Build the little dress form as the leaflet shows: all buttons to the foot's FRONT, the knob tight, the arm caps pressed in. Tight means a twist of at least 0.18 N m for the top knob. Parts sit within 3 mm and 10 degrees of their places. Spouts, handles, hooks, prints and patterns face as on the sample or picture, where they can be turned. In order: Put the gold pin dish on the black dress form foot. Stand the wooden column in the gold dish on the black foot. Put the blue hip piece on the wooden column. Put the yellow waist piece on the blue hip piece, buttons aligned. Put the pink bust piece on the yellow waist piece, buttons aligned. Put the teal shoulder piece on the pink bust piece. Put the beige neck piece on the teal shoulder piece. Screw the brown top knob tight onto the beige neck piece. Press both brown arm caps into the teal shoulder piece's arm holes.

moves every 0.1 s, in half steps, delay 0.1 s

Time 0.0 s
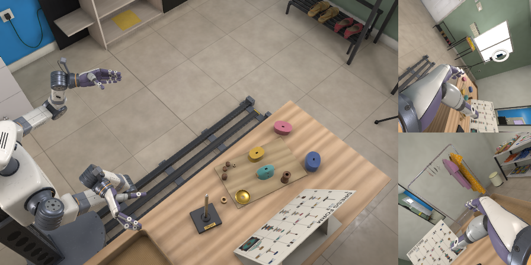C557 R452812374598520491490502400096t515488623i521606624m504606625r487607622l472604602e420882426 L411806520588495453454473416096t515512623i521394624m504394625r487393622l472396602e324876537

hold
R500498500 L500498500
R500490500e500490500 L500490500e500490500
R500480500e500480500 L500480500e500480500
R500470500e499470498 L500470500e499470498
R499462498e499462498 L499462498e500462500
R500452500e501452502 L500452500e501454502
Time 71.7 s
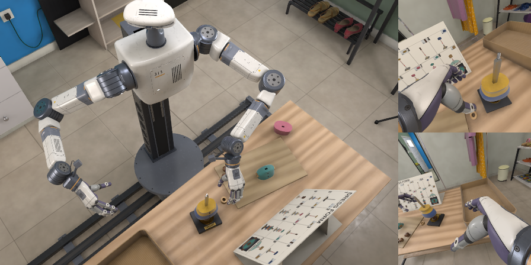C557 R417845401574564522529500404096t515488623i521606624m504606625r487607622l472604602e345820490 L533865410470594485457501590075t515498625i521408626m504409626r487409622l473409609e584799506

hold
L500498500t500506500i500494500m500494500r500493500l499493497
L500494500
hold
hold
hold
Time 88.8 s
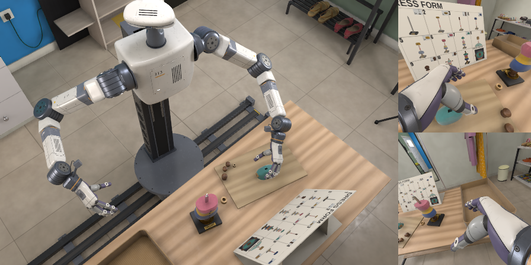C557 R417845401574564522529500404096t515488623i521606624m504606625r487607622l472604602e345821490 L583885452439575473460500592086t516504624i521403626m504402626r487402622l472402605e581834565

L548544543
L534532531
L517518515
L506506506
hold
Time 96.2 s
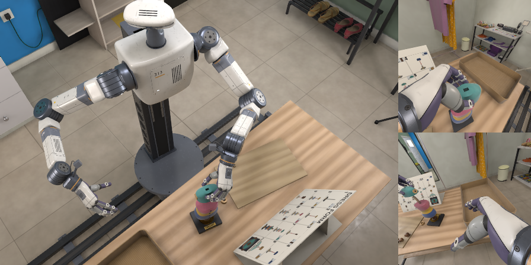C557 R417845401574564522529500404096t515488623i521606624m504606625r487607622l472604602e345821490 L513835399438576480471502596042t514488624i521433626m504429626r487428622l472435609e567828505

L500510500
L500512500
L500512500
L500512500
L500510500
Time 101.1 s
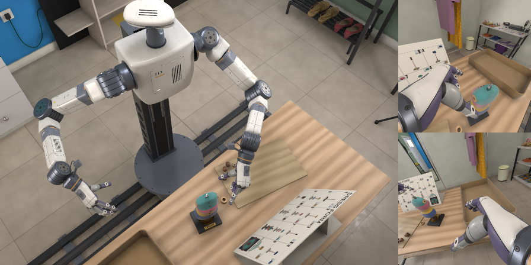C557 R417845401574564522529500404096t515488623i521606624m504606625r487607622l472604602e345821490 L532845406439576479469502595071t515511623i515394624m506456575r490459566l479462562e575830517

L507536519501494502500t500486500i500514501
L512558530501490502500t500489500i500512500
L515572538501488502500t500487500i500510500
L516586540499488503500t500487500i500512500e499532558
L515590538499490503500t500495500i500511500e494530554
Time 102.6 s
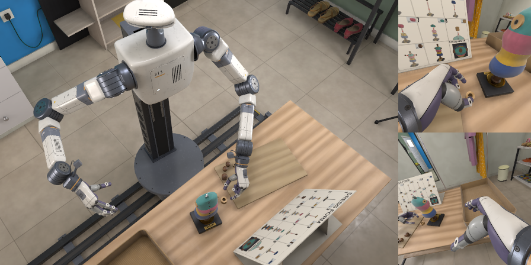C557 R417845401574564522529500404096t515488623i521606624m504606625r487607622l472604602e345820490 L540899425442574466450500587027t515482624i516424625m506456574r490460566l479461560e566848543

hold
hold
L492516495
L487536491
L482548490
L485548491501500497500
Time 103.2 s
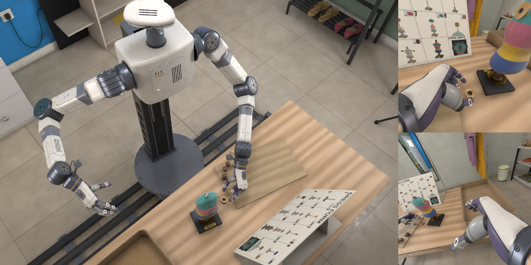C557 R417845401574564522529500404096t515488623i521606624m504606625r487607622l472604602e345820490 L538905425442574467450500587027t515482624i516424625m506456574r490460566l479461559e563849541

L487540491
L492530495
L496516498
hold
hold
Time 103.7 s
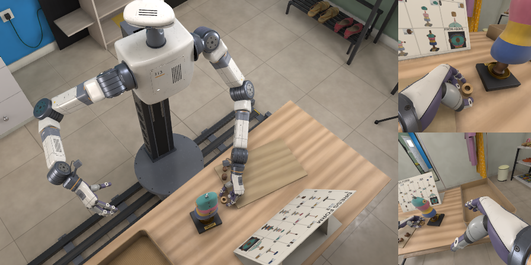C557 R417845401574564522529500404096t515488623i521606624m504606625r487607622l472604602e345820490 L536913423442575467450500587027t515482624i516424625m506456574r490460566l479461559e560851538

hold
Lt500488500i500511500
L500500500498500501500
Lt500489500i500511500
Lt500501500i500503500
Lt501494498i501508497m500500499r500500498l500500499
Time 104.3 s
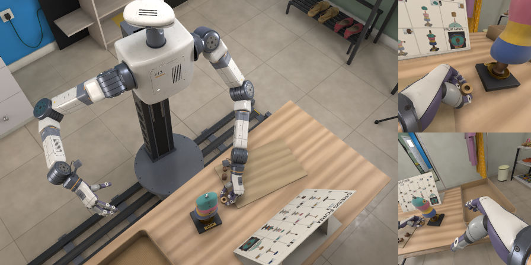C557 R417845401574564522529500404096t515488623i521606624m504606625r487607622l472604602e345820490 L536912423442574466450501587015t515474625i515432626m506456574r490460566l479461559e560851538

Lt501485496i502516495m500500497r500500497l500500497
Lt502479494i503519494r500500497
Lm500500497r500500497l501500497
Lt501478494i502519494m500500497r500500497
Lm500500497r500500497l501499498
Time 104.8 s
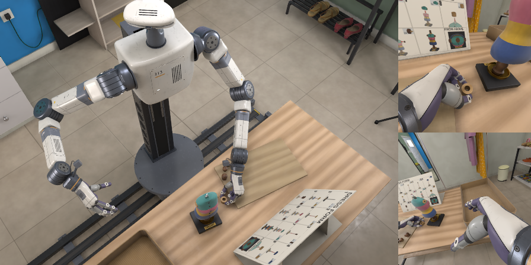C557 R417845401574564522529500404096t515488623i521606624m504606625r487607622l472604602e345820490 L536913423442574466450500587013t515474624i516434625m506456571r490460562l479461556e560851538

Lm500500497r500500497l500499498
hold
Lm500500497r500499497l500500498
hold
L500498500m500500497l500499498
L500484500
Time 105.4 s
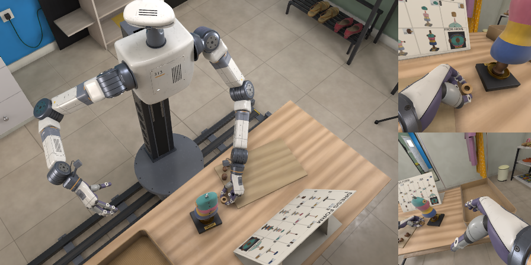C557 R417845401574564522529500404096t515488623i521606624m504606625r487607622l472604602e345820490 L536912423442574466450500587013t515473624i515434625m506456565r490459557l479460552e560851538

L500464500m500499498r500499499
L499442498
L498424497500504500500e524488508
L493410493500508500500r499499499l500499499e536476496
L490400488500512500500
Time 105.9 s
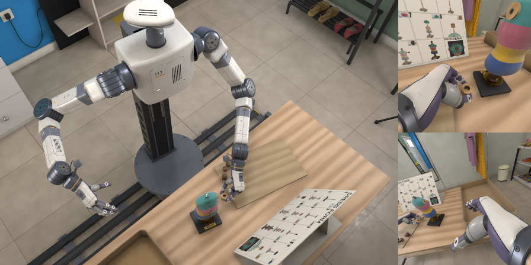C557 R417845401574564522529500404096t515488623i521606624m504606625r487607622l472604602e345821490 L535896422441574467452501588013t515473624i515434625m506455563r490458556l478459551e565849540

L486398485502514499500
L488396484500516500500
L488398484501516502500
L486398485501516502500
L485396484500518500500
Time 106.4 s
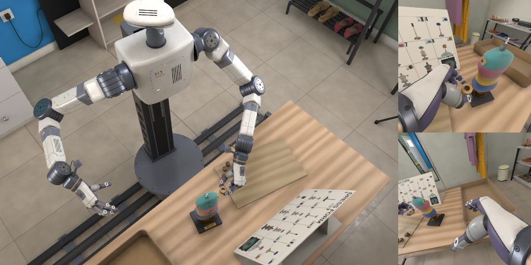C557 R417845401574564522529500404096t515488623i521606624m504606625r487607622l472604602e345821490 L531870419438574476464500593013t515473624i515434625m506455563r490458556l478458551e573840534

L484398482500518500500
L483400480500520500500
L482400479500520500500
L479402475500522500500
L472412471500522500500
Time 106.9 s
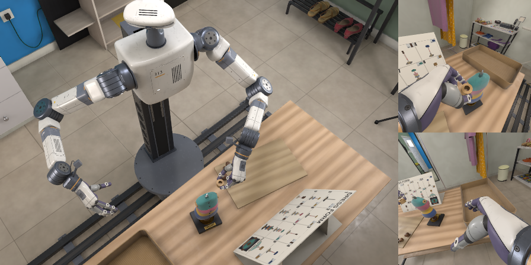C557 R417845401574564522529500404096t515488623i521606624m504606625r487607622l472604602e345821490 L527843414435575487481500598013t515473624i515434625m506455563r490458556l478458551e577829521

L459442457500518500500
L449478450500510500500
L452502455500506500500e472490449
L464508466
L478512476
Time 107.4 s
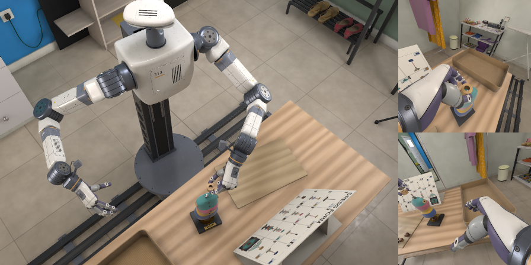C557 R416845401574564522529500404096t515488623i521606624m504606625r487607622l472604602e345821490 L516837403434575494491500600013t515473624i515434625m506455563r490458556l478458550e572824506

L484512482t500480493r500499500
L491510489
L495504496
hold
hold
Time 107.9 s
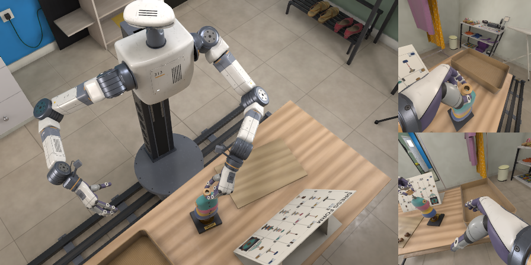C557 R417845401574564522529500404096t515488623i521606624m504606625r487607622l472604602e345821490 L513838401434575494491500600013t514473624i515434625m506455563r490457556l478458550e569825504

hold
L500502500
L500506500504500502500
L500510500
L500512500
L500512500
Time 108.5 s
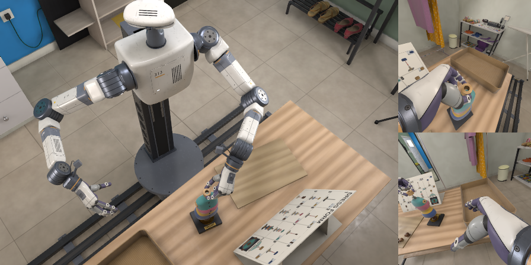C557 R417845401574564522529500404096t515488623i521606624m504606625r487607622l472604602e345821490 L513840401433574495491498600013t514473624i515434625m506455563r490457556l478458550e569825504

L500512500
L500512500
L500512500
L500512500
L500512500
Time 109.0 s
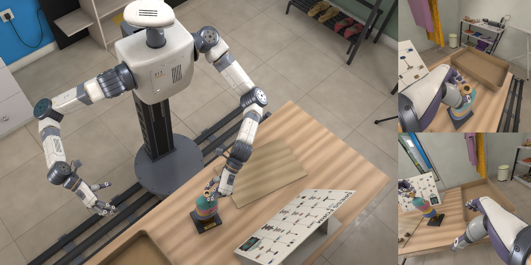C557 R417845401574564522529500404096t515488623i521606624m504606625r487607622l472604602e345821490 L513843401433574495491499600013t514473624i515434625m506455563r490457556l478458550e568826505

L500512500
L500512500
L500510500t503480494
hold
hold
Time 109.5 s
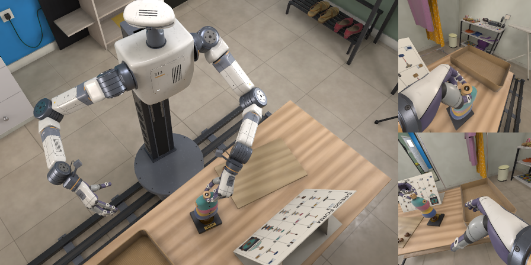C557 R417845401574564522529500404096t515488623i521606624m504606625r487607622l472604602e345821490 L513846401433574495491499600013t515473624i515434625m506455563r490457556l478458550e568827505

hold
L500510500
L500516500
L500514500
hold
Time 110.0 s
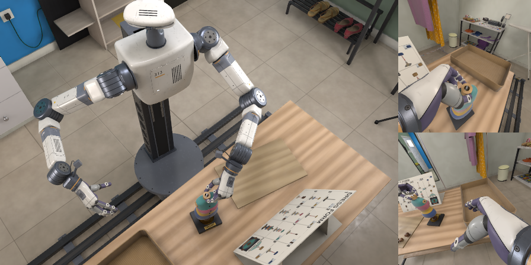C557 R417845401574564522529500404096t515488623i521606624m504606625r487607622l472604602e345821490 L513848401433574495491499600013t515473624i515434625m506455563r490457556l478458550e567828506

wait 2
L500502500t501490497i502510497
Lt499500500i500501500
L500502500t500502500i500498500
L503502501t500503500i500496500
L519494504t500508500i500491500m500501503r500501502l500501501
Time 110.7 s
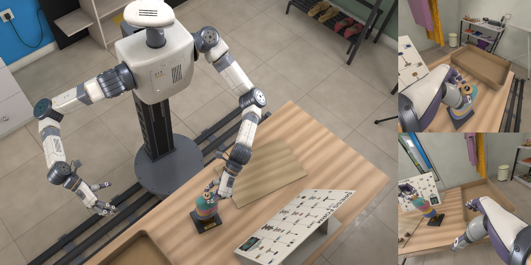C557 R417845401574564522529500404096t515488623i521606624m504606625r487607622l472604602e345821490 L513848401433574495491499600017t515476624i515432625m506455563r490457556l478458550e567829506

L538482511500502500500i500492500m500500506r500500504l501502505
L544476536498510494500m500500506r500501504l500501504
L536482565500518488500i500499500m500500506l501502504
L507496586501522483500m500501505r500503504l501501504
L482512594500526481500m500501504r500502504l501501504
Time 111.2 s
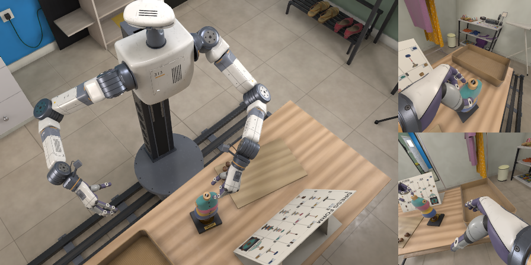C557 R417845401574564522529500404096t515488623i521606624m504606625r487607622l472604602e345821490 L522845411437578500499499600028t514483624i515424625m506456571r490458561l478461556e575826514

L470524598499528479500r500501504
L472528594498530478500e525498546
L478534588496530479500r500500502l500500501e522496543
L485536581496530479500
L493542571493530478500
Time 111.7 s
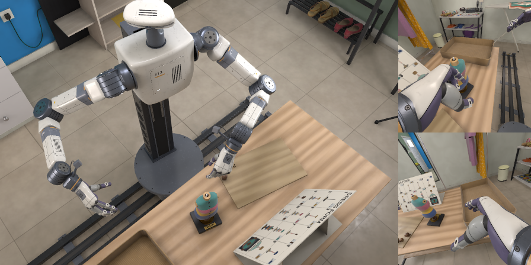C557 R417845401574564522529500404096t515488623i521606624m504606625r487607622l472604602e345821490 L516852435455589511524500597028t515483624i515424625m506457574r490460566l479461559e582827526

L499548562493530478500
L510554553492530479500
L518558543490530480500
L528566532490530480500
L536570522488530481500
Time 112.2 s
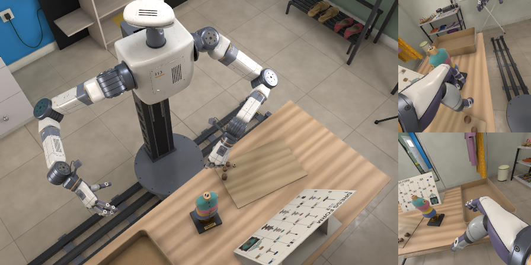C557 R417845401574564522529500404096t515488623i521606624m504606625r487607622l472604602e345821490 L518866450477596513549500587028t515483624i515424625m506457574r490460566l479461560e584827535

L541576516487530483500
L549578509487530483500
L552578503487528483500
L551574498486526485500
L543562497488522489500
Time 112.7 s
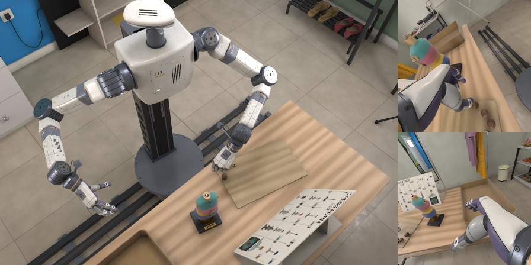C557 R417845401574564522529500404096t515488623i521606624m504606625r487607622l472604602e345821490 L531886452495600505570500571028t515483624i515424625m506457574r490460566l479461560e584829540

L532544498492516491500
L516522499495508496500
hold
hold
hold
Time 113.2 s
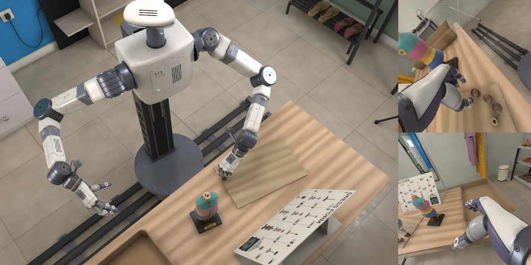C557 R417845401574564522529500404096t515488623i521606624m504606625r487607622l472604602e345821490 L537894452500600500577500564028t515483624i515424625m506457574r490460566l479461560e584830541

hold
L499520498499500498500
L499540498
L498552501
L500550500
L500546500
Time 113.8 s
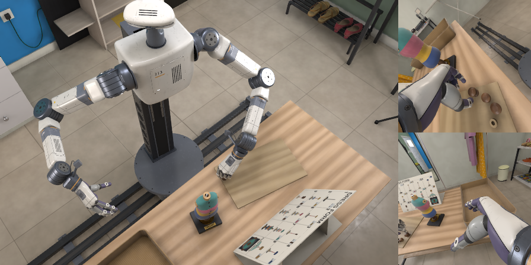C557 R417845401574564522529500404096t515488623i521606624m504606625r487607622l472604602e345821490 L537902452500600500577500564028t515483624i515424625m506457574r490460566l479461560e581833540

L500532500
L500518500
hold
hold
hold
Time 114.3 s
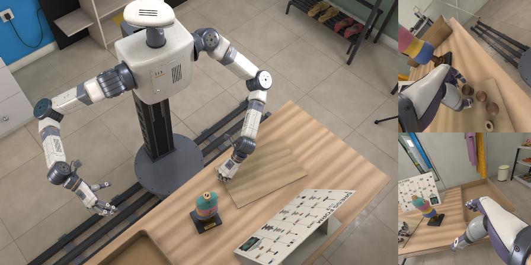C557 R417845401574564522529500404096t515488623i521606624m504606625r487607622l472604602e345821490 L537908452500600500577500564028t515483624i515424625m506457574r490460566l479461560e579835539

Lt500488500i500512500
hold
Lt501489500i501512500
Lt501493500i501509500
Lt501495499i501508498r500500499l500500499
Lt501487496i502515495m500500497r500500497l501500498
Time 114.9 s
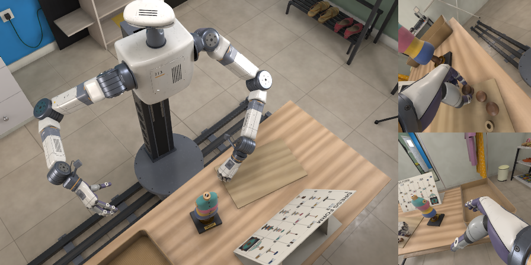C557 R417845401574564522529500404096t515488623i521606624m504606625r487607622l472604602e345821490 L537907452500600500577500564013t515474625i515434627m506457574r490460566l479461560e579835540

Lt502479493i503520492l501500497
Lm500500497r500500497
R501500502t500505501i500495501m500494500r500494500l500496502 L500496500t502476493i504521493m500500497r500500497l501499497
R513506509501498497500i500496501m500499500 L500482500t502477493m500500497r500500497
R525512517501498494500t500522504i500488503m500492500r500492500l500495503 L500464500i503522492m500500497r500500497l500499498
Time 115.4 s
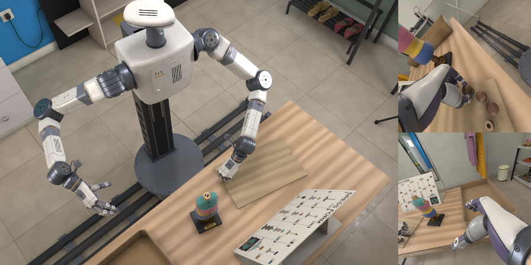C557 R417845401574564522529500404096t515491624i521602625m504603625r488603622l472602604e345821490 L537907452500600500577500564012t515473624i516436626m506457569r490460561l479461555e580835540

R539520525502498492500t500506500i500494500m500495500l500496502 L498440497500498500500m500500497r500499497l500500498e522474500
R553526531504496491500m500495500r500496500l501500500 L496420490500492500500
R563528531504496488500m500497500l500499501 L494406483500484500500m500500497r500499498l500499498
R568530525504496488500t500514501i500494501m500493500l500499501 L491402478501478502500
R573532518504496488500t500499500i500501500m500498500e515522483 L486398474501474502500
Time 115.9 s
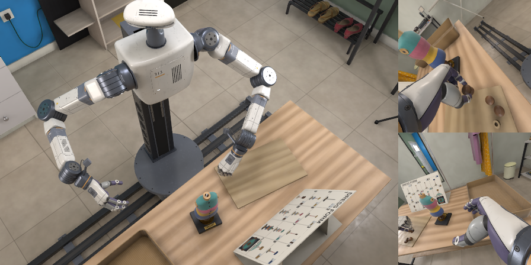C557 R430851408578557526532500405082t515499624i521595625m504596625r488596622l472599605e349827492 L536888449501600500571500570012t515473624i515436626m506457565r490459558l479460552e585828539

R576532508502496489500i500502500 L486396471500472500500m500499498r500499499l500499499
R577530498504496491500 L485396469500470500500
R576530492504496491500m500501500 L485400469500470500500
R577528487504498491500 L484400467500468500500m500499500r499499499
R576528482504498491500 L486402466502466499500
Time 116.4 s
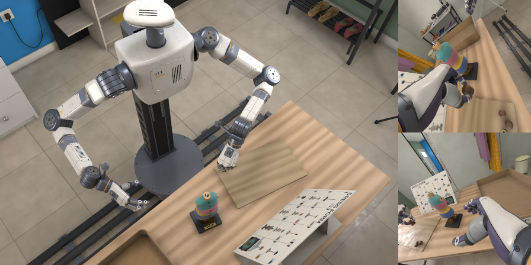C557 R450859409582548531536500407082t515498624i521596626m504595625r488596622l472597606e355835483 L532861442500600500551500586012t515473624i515436626m507456563r490458557l478458551e586823531

R574526479503498493500 L485410465501464502500
R575526476503498493500 L483420466500462500500
R575526473503498493500 L483430466500462500500
R573526473501498494500 L483440466500464500500
R572524471501498494500 L485450465500462500500
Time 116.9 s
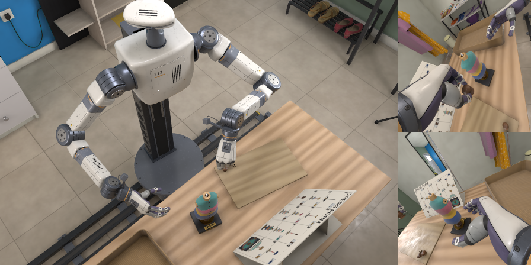C557 R470865403584541535538500407082t515498624i521596626m504595625r488596622l472597606e370845471 L528840433500600500520500598012t515473624i515436626m507455563r490458556l478458551e582818516

R573524470503500493500 L483460466500462500500e475480442
R573524470503500493500 L483472466500464500500
R572524471501498494500 L483480466500464500500
R564520478502498496500 L482490464500462500500
R556518488 L484496463499462498500
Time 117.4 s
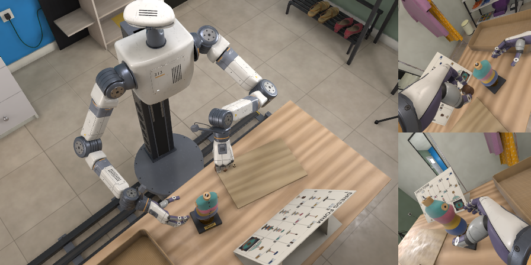C557 R490871396586536537540500408082t515498624i521596626m504595625r488596622l472597606e388853463 L524831424500600500486500599012t515473624i515436626m507455563r490458556l478458551e574814501

R548514498 L480502461499462498500
R544512505499500498500 L477506456500464500500e459480450
R542510511 L472510444500468500500e457466447
R542510514 L470508434500472500500e450468447
R538510516 L472510442500480500500
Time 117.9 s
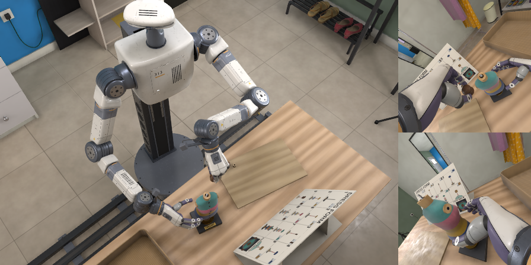C557 R502875396586534538540500408082t515498624i521596626m504595625r488596622l472597606e397855462 L518833411500600500455500589012t515473624i515436626m507455563r490458556l478458551e562809488

R540510518 L477510453499488498500
R536506515 L484512467499494498500
R530504514 L491512478
R517504508 L494508487
hold
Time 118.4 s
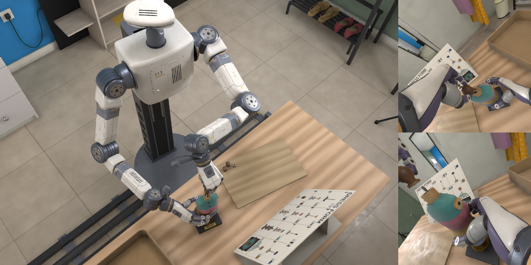C557 R511877400586535538540500408082t515498624i521596626m504595625r488596622l472597606e402857462 L513836401500600501448500585012t515473624i515436626m507455563r490458556l478458551e554808482

hold
hold
hold
Rt500512500i500490500m500488500r500488500l500492503
hold
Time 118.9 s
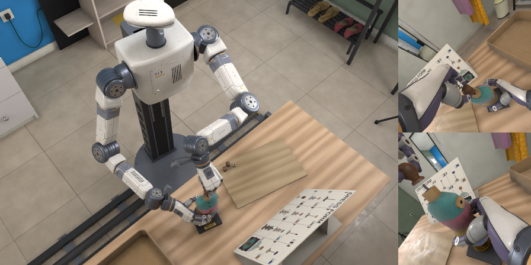C557 R511877400586535538540500408077t515501625i521593626m504592625r488593622l472595607e402857462 L513836401500600500448500585012t515473624i515436626m507455563r490458556l478458551e554808482

Rt500511500i500490500m500488500r500488500l500491502
Rt500510500i500490500m500488500r500488500l500486501
Rt500510500i500490500m500499500r500492500l500488500
Rt500498500i500489500m500502500r500502500l500490500
R499504503t500506499i500499499m500497499r500499500l500499500
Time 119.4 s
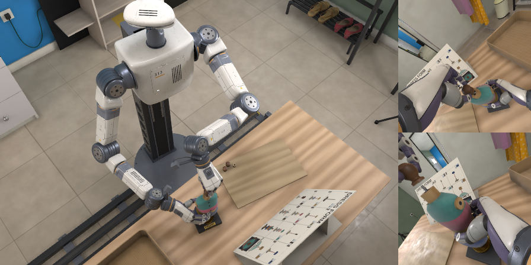C557 R511877400586535537540500408055t515511625i521579626m504582626r487580622l472576609e402857462 L513836401500600500448500585012t515473624i515436626m507455563r490458556l478458551e554808482

R501510502t501521497i500493498m500492498r500497499
R500512500t502536492i499487497m500489498
R500514500t501536491i499484497m500490498r500495499l500499500
Rt501537491i499481497m500487498
hold
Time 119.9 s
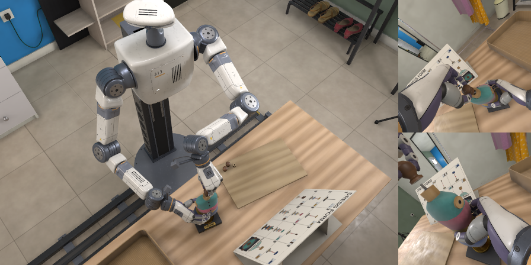C557 R511877400586534537540499408051t517513624i521579625m504580625r487580621l472577609e402857463 L513835401500600500448500585012t515473624i515436626m507455563r490458556l478458551e554808482

Rt500536491l500498500
Rt499537490
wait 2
L501504497
R500514500 L499508498
L500512500499500503500
L500514500
